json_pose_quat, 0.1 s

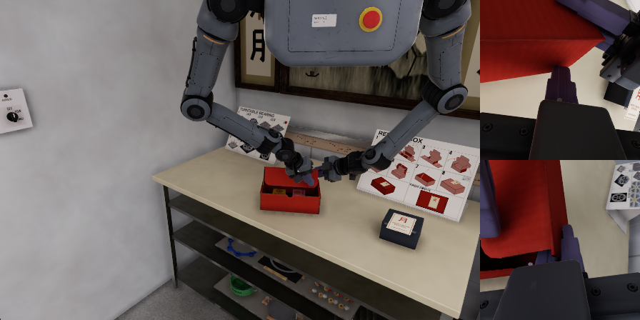R 404 -60 951, 57 66 -48, 68 -6 73, 9. L 325 -37 951, 31 -55 -78, -33 -83 45, 0. Base. Camera -827 181 1533, 92 5 -39, 5 -100 -2
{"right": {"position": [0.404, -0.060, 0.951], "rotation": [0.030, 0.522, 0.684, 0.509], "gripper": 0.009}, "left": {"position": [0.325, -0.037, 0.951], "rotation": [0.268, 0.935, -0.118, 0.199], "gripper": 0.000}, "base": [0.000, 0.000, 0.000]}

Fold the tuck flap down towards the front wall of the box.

{"right": {"position": [0.399, -0.059, 0.944], "rotation": [0.046, 0.511, 0.679, 0.525], "gripper": 0.006}, "left": {"position": [0.332, -0.035, 0.933], "rotation": [0.266, 0.935, -0.118, 0.201]}}
